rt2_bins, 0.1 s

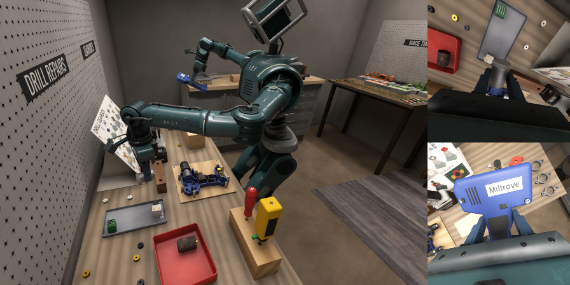R 405 -224 299, 41 0 -91, 0 -100 0, 57. L 501 448 163, 0 -1 -100, 49 -87 1, 35. Base. Camera 300 983 592, -2 -87 -50, -100 1 3

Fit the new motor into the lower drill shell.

0 128 128 128 128 128 128 146 126 128 127 128 128 132 255 128 128 128
